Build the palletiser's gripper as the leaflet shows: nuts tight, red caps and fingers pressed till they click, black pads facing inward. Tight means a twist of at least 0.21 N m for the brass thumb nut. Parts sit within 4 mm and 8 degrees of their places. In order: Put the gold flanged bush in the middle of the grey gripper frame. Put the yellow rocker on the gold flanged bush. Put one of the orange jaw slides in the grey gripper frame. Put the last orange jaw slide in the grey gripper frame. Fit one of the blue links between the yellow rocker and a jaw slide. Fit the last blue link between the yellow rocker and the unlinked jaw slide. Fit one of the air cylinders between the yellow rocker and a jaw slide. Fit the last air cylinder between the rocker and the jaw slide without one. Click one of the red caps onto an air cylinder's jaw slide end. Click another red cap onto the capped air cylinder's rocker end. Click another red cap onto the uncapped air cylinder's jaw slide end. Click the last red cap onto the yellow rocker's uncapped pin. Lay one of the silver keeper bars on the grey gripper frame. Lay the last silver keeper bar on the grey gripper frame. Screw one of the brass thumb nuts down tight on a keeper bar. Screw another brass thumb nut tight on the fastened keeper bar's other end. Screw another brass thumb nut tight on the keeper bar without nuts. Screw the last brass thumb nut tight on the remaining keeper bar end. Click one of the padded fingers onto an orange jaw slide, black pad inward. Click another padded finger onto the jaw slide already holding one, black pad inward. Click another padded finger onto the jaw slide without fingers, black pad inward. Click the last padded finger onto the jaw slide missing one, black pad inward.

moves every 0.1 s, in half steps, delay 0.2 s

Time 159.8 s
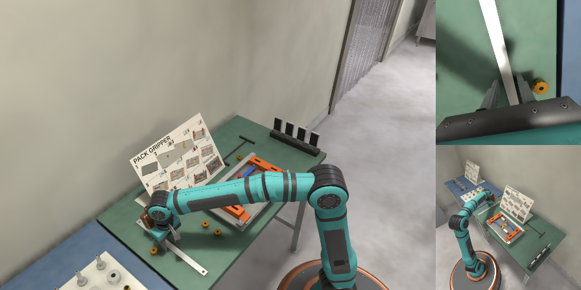C539 R448779442501600500436500423036

hold
hold
R503498500500500500478
hold
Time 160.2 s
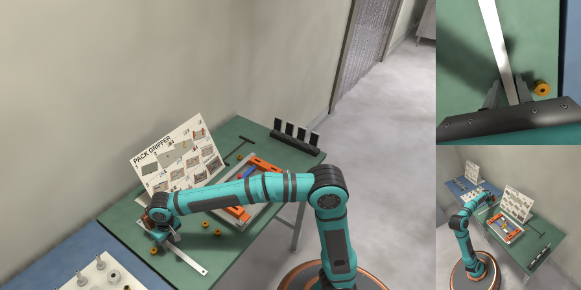C539 R448779442500600501436501423031

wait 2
R503492500
R503464500500504500500
R504430499500508500500
R509392498498516501500
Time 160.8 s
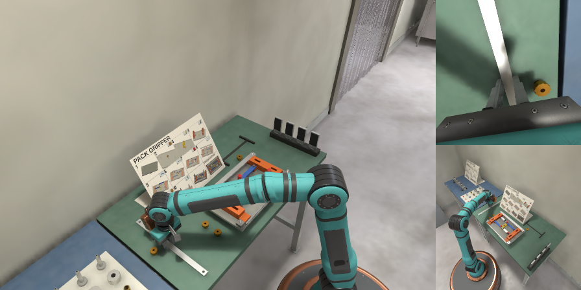C539 R449779442500600501436501423021

R516368494500520500500
R535364485500524500500
R556374477500526500500
R590412479500530500500
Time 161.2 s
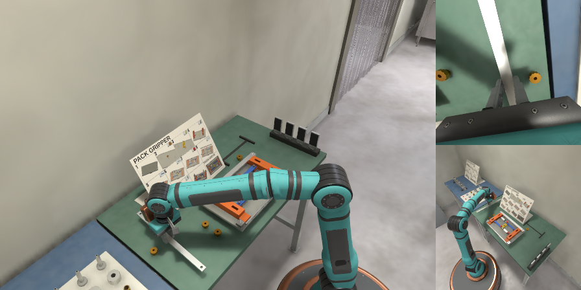C539 R450762442500600500429500429021

R616452491500534500500
R632482515500540500500
R635494539500546500500
R633496560500552500500
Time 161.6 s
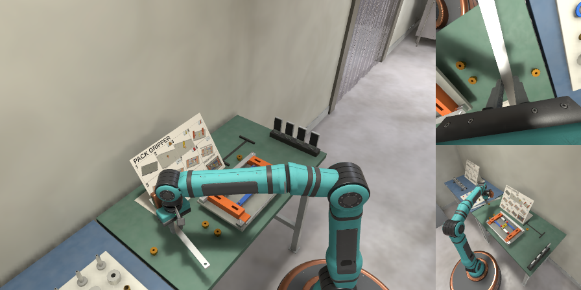C539 R464749439500600500418500443021

R631496570500554500500
R628496576501556498500
R627496579501556498500
R623496583501556498500
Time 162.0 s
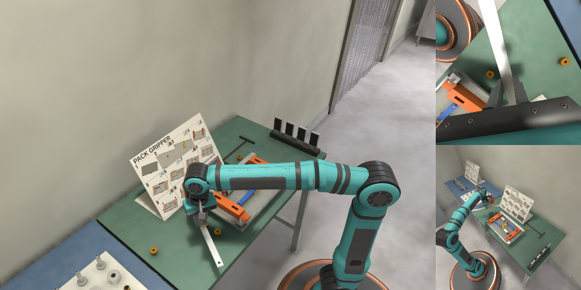C539 R486749448499600500405499470021

R623496583500556500500
R622496584500556500500
R621496586502556500500
R620498586502556498500
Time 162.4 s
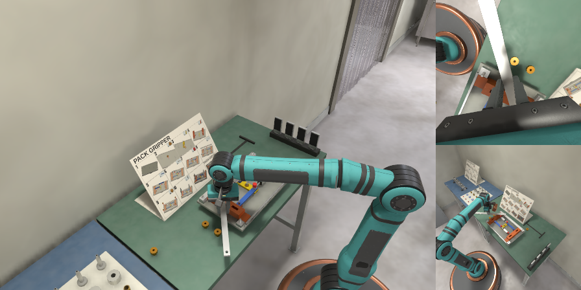C539 R507749462500600499400500503021

R620498587502556498500
R621500586501556498500
R618504585502556499500
R609516578502552499500
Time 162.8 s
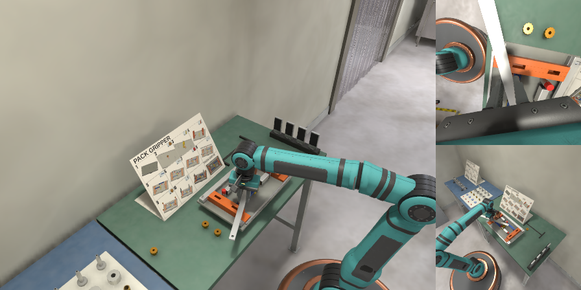C539 R527749476499600499406500535021

R593526566502544499500
R563528543502530496500
R534522523
R512512509
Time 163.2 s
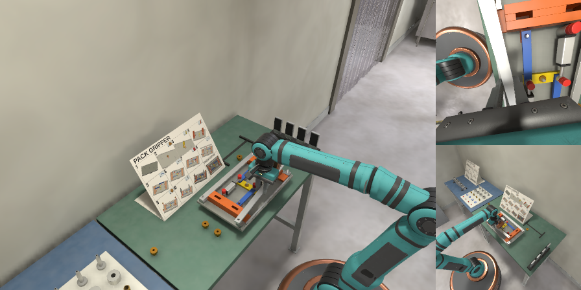C539 R544752488499600499420500560021

hold
hold
hold
hold
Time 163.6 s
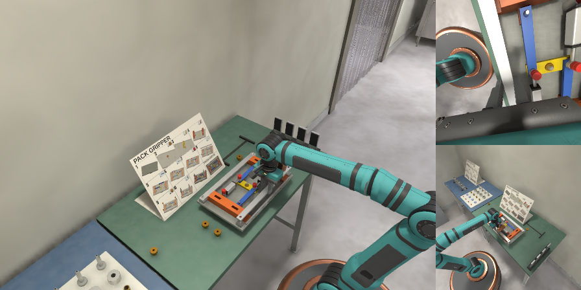C539 R546754490501600500423500564021

hold
hold
R500498497
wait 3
R502500499
R500504500
R500508500
R502512499
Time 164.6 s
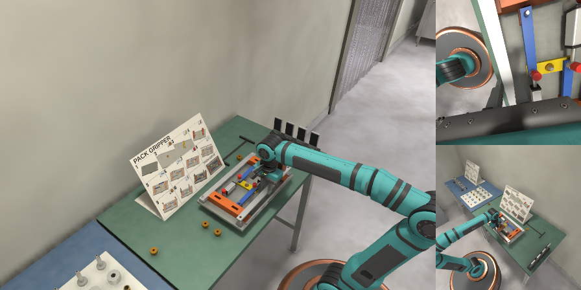C539 R546755490501600500423500564021

R502516499
R502520499
R502522499
R502522499
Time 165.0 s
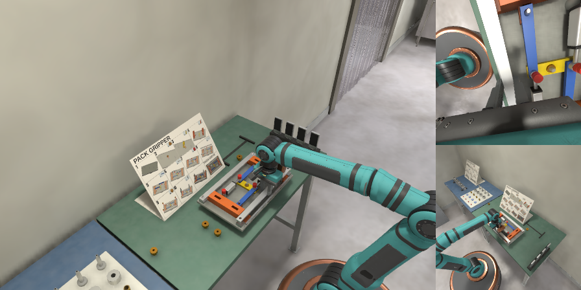C539 R546757490501600500423500564021

R502514499
R502506499
hold
hold
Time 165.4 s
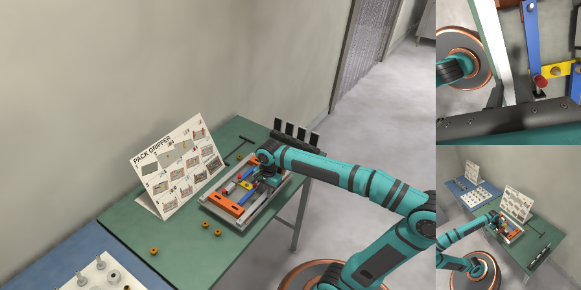C539 R546761490501600500423500564021

hold
R502498499500500500515
hold
hold
hold
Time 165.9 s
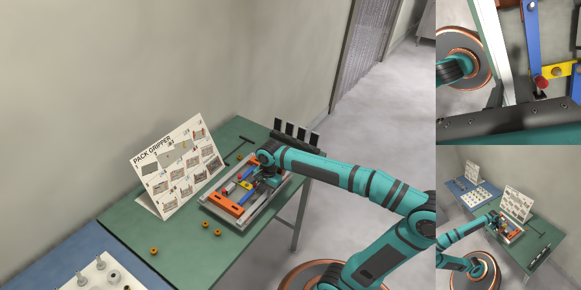C539 R546761490500600500423500564036

R502484499
R502456499
R498430510501494502504
R493416529501484502500
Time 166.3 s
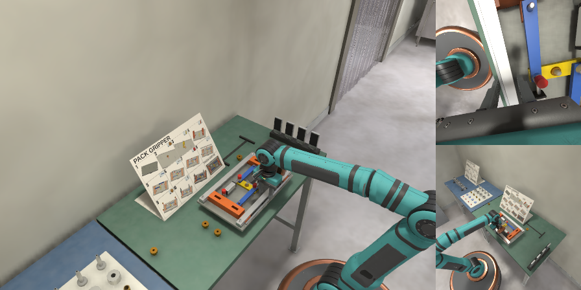C539 R546759490501600500423500564036

R484430559500464500500
R473456592500442500500
R466480616500422500500
R461494630500412500500
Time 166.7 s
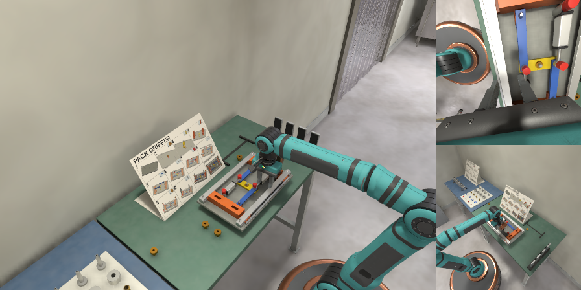C539 R544747498500600500413500550040

R461500634500408500503
R462500633500408500500
R461500634500408500500
R462500634502406500500
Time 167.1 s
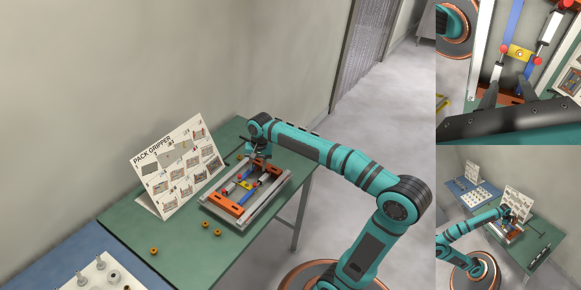C539 R537747520500600499400500500043

R462502634502406500500
R463504633502408501500
R463512630502410501503
R464528625502412501500
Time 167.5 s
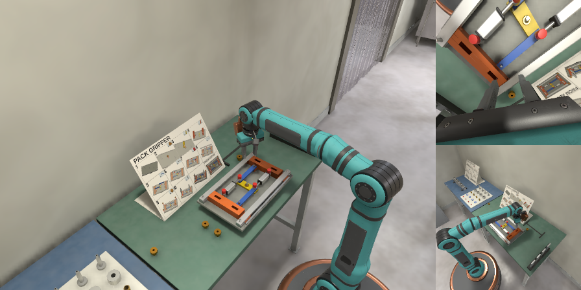C539 R530747543500600500415500448043

R467554612502420501500
R473582593500434500500
R481596564500454500500
R489594535501472502500
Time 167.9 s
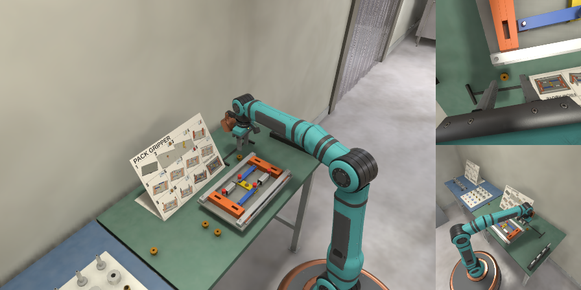C539 R524755563500600500448500415046

R496572514
R501542502
R500518500
hold
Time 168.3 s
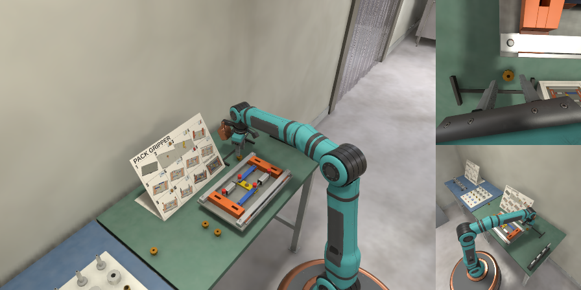C539 R523768568500600500459500409046

hold
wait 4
R500496496
hold
hold
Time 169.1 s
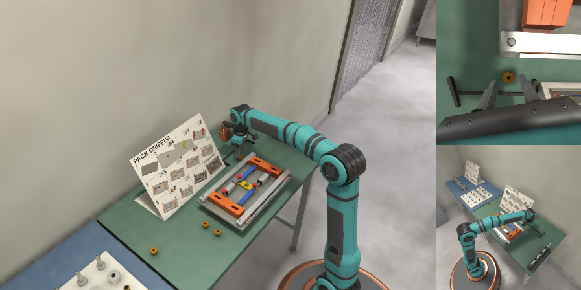C539 R523769568500600500458500409046

hold
R499516498
R497534499
R497542499
R499536498
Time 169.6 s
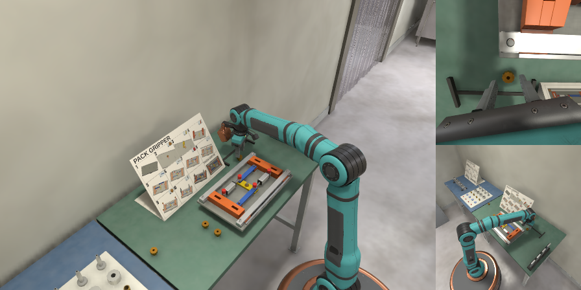C539 R523771567500600500458500409046

R501520497
R501508497500500500493
hold
hold
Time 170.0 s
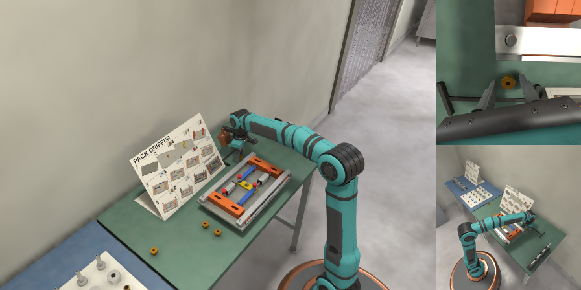C539 R522777567500600500458500409046

hold
R501498497500500500477
hold
hold
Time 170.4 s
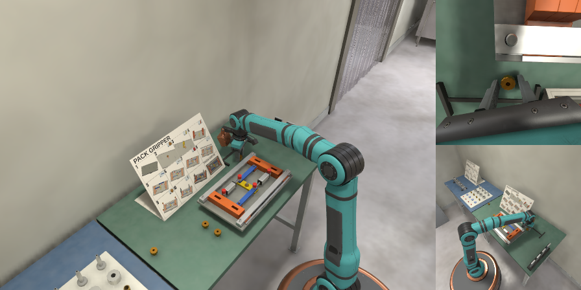C539 R522777568500600500458500409030

hold
R501492497
R502466499500498500500
R502432499
R501394497502496499500
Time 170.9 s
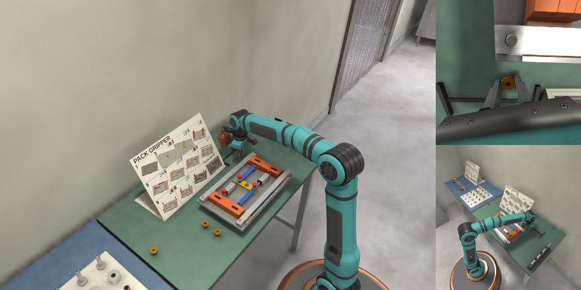C539 R522776568500600499459499409028

R501372497502494499500
R499360498500492500500
R499356498500492500500
R501356497500490500500
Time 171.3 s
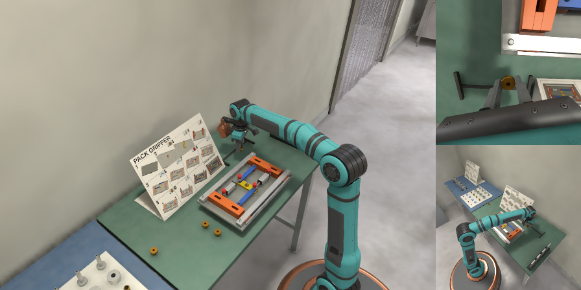C539 R523757568500600500462500408028

R503354497500490500500
R506354493500484500500
R511356490499474498500
R523364480499454498500
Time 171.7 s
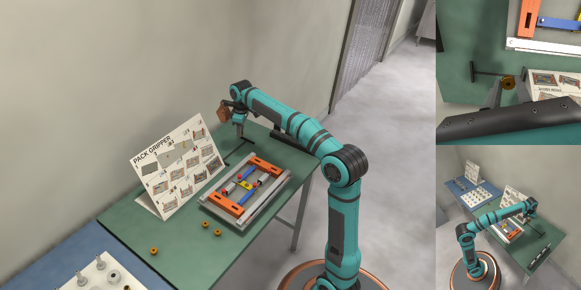C539 R523733568500600500467500405028

R535378471500434500500
R546416459500414500500
R555460453500402500500
R554520452500402500500
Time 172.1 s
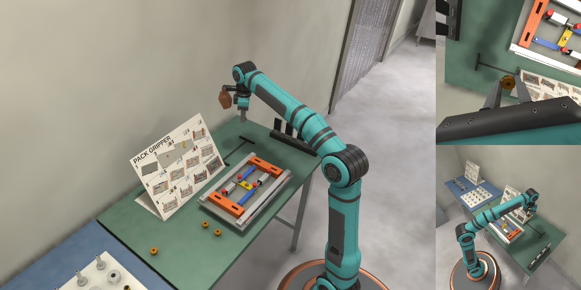C539 R528712564500600500501500400028

R549568457498412500500
R535606467498436499500
R523626478500458500500
R511636488
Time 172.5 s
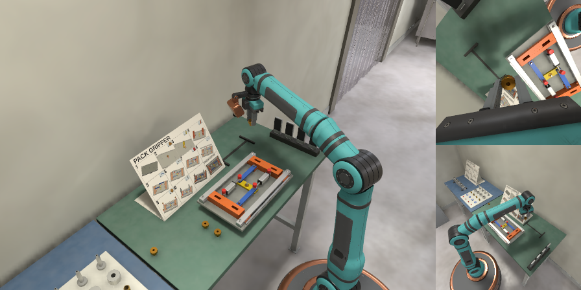C539 R536720557500600500550500413028

R506634494500490500500
R502620497
R502598497
R502562497
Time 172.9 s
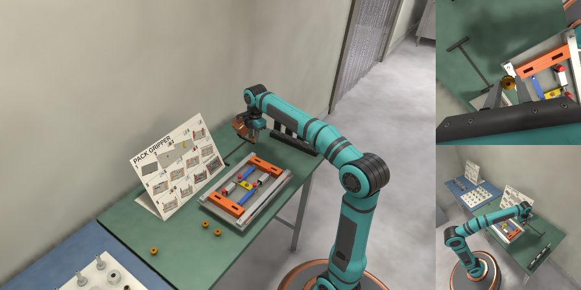C539 R537743556500600499558500419028

R502530497
hold
hold
R500498497
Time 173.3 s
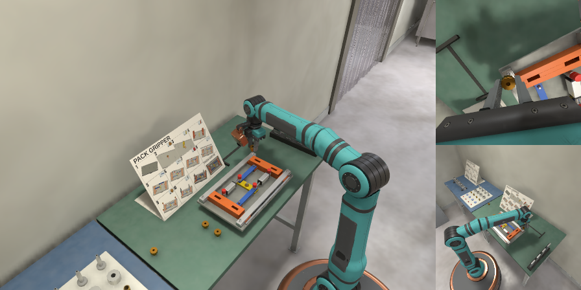C539 R537751555500600499558500419028

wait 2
R501500498
R500504497
R500510497
R500514497
R501516498
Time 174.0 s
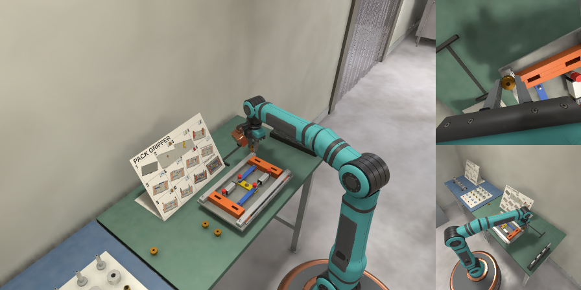C539 R537752555500600499558500419028

R501516498500508500500
R501510498500546500500
R501504498500590500500
R501502498500624500500
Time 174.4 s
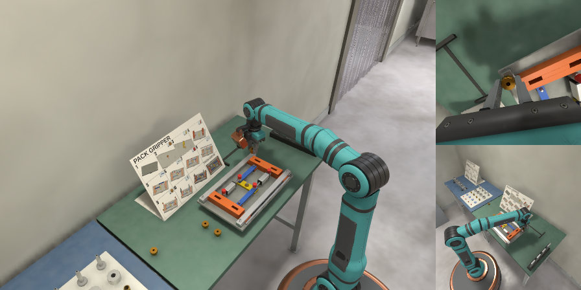C539 R537755555500600499556500417028

R501502498501636498500
R500502498500640498500
R500502498500642500500
R502500498500642500500
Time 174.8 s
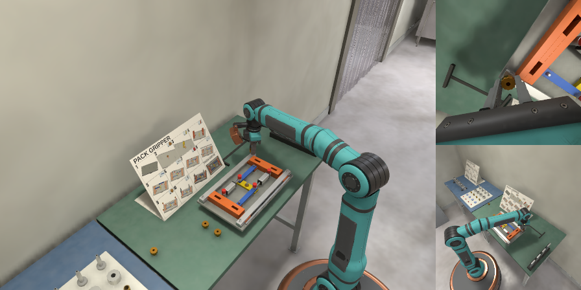C539 R537755556500600500492500400028

R501500497500642500500
R502500499500642500500
R501500499500642500500
R501500498501642498500
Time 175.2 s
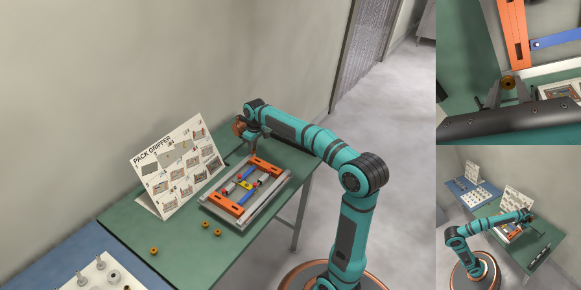C539 R537755556500600500422500438028

R501500498501642498500
R501500496500642500500
R502500498500642500500
R501500498500642500500
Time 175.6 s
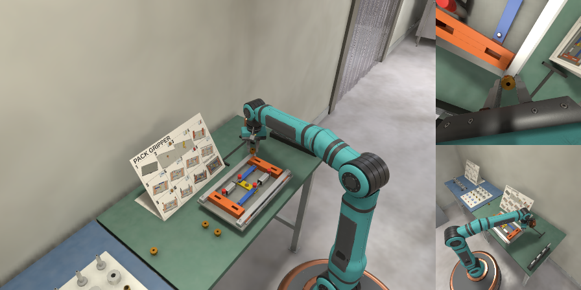C539 R537756556500600500401500515028

R501500497499642498500
R500500497499642498500
R500500497500642500500
R500500496500642500500
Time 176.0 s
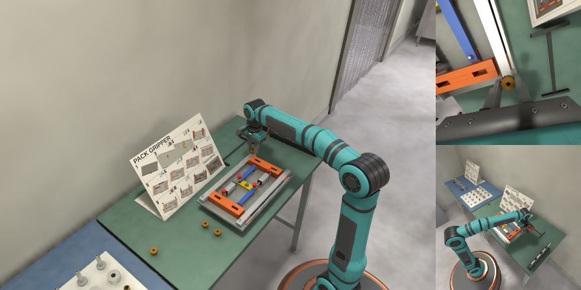C539 R537756556500600500444500583028

R501500496500640500500
R500500496498640500500
R500500498498634500500
R499500498500596500500
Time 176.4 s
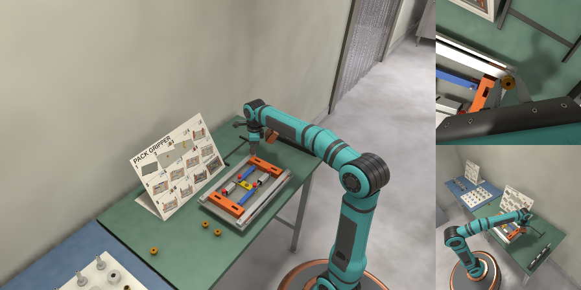C539 R537756555500600500523500597028

R501500497500552500500
hold
hold
hold
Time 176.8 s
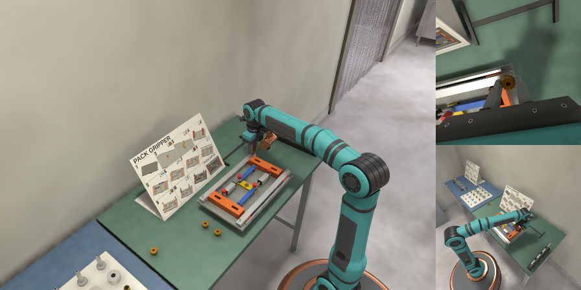C539 R537756555500600500568500573028

hold
R500500497500452500510
R500500497500406500500
R500500497500370500500
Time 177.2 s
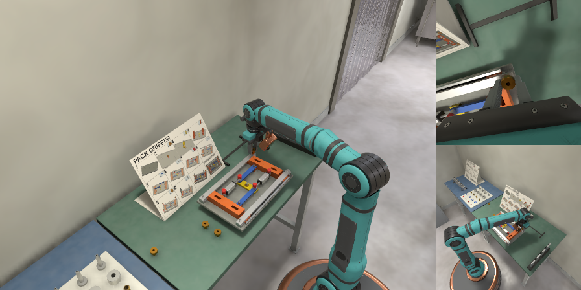C539 R537756555500600500569500573028

R502498499500360500500
R502496499500358500500
R500496500500356500500
R500496498500356500500
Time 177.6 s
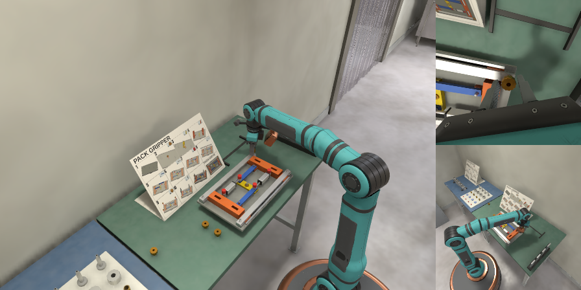C539 R537756555500600500504500600038

R501498498500356500500
R501498498500358500500
R501498498500358500500
R500496497501358502500
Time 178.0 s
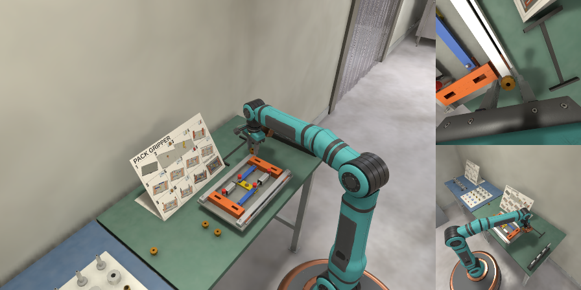C539 R537756556500600500429500570038

R501496497501358502500
R501496498501356502500
R500498498500356500500
R500498498500356500500
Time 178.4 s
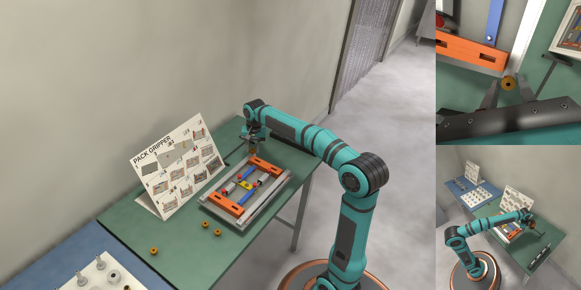C539 R537756556500600500400500495038

R499498497500358500500
R501498498500358500500
R500498497500358500500
R501498497500358500500
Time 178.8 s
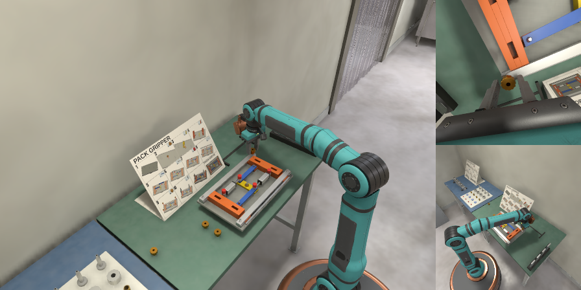C539 R537756556500600500437500423038

R501496497498358501500
R502496498498356500500
R502496498500356502500
R500498498500356502500
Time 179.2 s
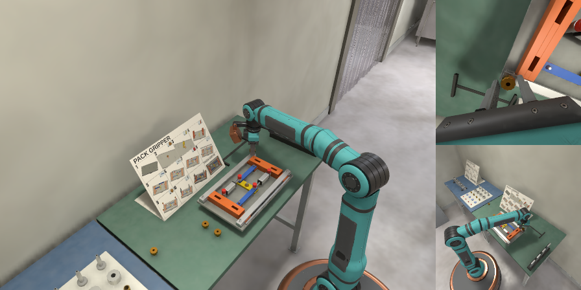C539 R537756555500600500514500401038

R501498498500358500500
R501498498500358500500
R500498497500358500500
R501496497500358500500
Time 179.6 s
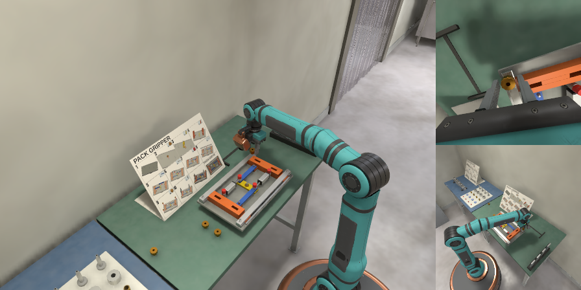C539 R537756555500600500583500444038

R499496498500372500484
R500496498500448500500
R500498498500538500500
R500498498500606500500
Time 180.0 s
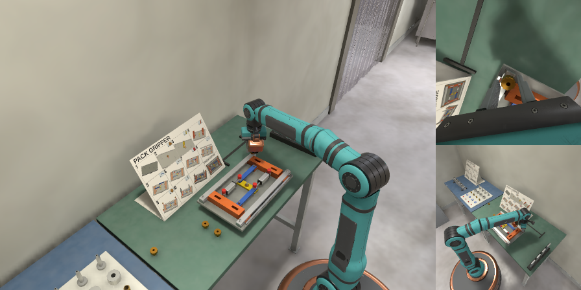C539 R537756555500600500598500519029

R500498498500636500493
R500498498500642500500
R500498498500644500500
R501498497500642500500
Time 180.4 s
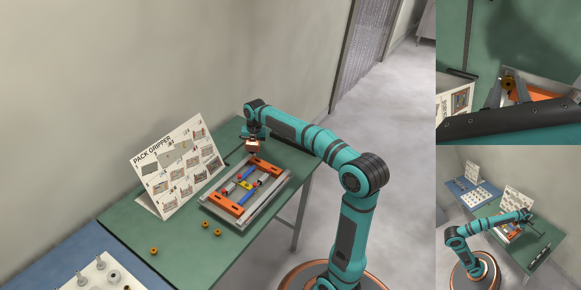C539 R537756555500600500594500465028

R502498499500642500500
R501498498500642500500
R501498498500644500500
R501498498500644500500
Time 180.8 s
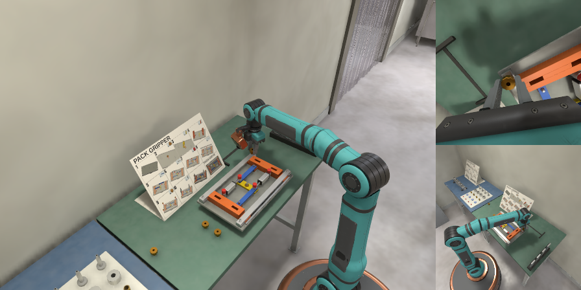C539 R537756555500600500538500407028

R500498498500644500500
R502498498500642500500
R501498497500642500500
R501498497500644500500
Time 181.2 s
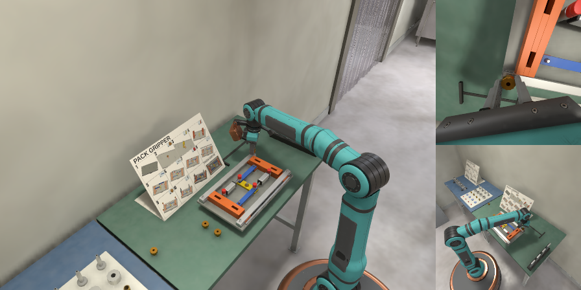C539 R537756556500600500456500410028

R500496497500644500500
R501496498500644500500
R501496498500642500500
R500496498500642500500
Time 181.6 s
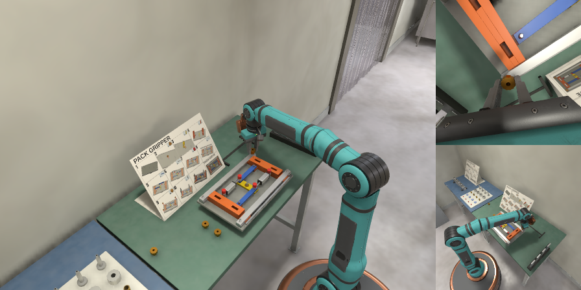C539 R537756556500600500404500472028

R500496498500642500500
R500496498500644500500
R501496497500644500500
R500496497500644500500
